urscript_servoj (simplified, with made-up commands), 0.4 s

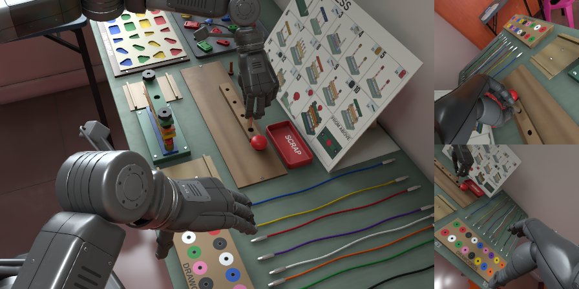R joints 126 73 -94 128 -96 75 -137, 439 -257 246, 0 0 -100, 97 25 0, 96, tips 15 -12 123, 21 106 124, 4 106 125, -13 107 122, -28 104 102. L joints 99 21 -99 44 131 -70 -75, 646 114 81, 0 0 -100, -1 100 0, 3, tips 15 -37 124, 24 -54 125, 6 -56 125, -10 -40 61, -21 -40 55. Torso joints 175. Camera 377 -574 784, 18 64 -74, 96 -28 -1
right: servoj([2.2021, 1.2819, -1.6321, 2.2426, -1.6699, 1.3018, -2.3863])
right: rq_move(0)
right: set_thumb([0.015, -0.012, 0.123])
right: set_index([0.021, 0.106, 0.124])
right: set_middle([0.004, 0.106, 0.125])
right: set_ring([-0.013, 0.107, 0.122])
right: set_little([-0.028, 0.104, 0.102])
left: servoj([1.7241, 0.3580, -1.7212, 0.7707, 2.2914, -1.2200, -1.3113])
left: rq_move(247)
left: set_thumb([0.015, -0.037, 0.124])
left: set_index([0.024, -0.054, 0.125])
left: set_middle([0.006, -0.056, 0.125])
left: set_ring([-0.010, -0.040, 0.061])
left: set_little([-0.021, -0.040, 0.055])
set_torso([0.175])

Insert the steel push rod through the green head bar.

left: servoj([1.9208, 0.6528, -1.8339, 1.3377, 2.2389, -1.0033, -0.9155])
left: rq_move(255)
left: set_thumb([0.016, -0.049, 0.120])
left: set_index([0.023, -0.049, 0.123])
left: set_middle([0.006, -0.050, 0.122])
left: set_ring([-0.010, -0.041, 0.057])
left: set_little([-0.021, -0.041, 0.052])
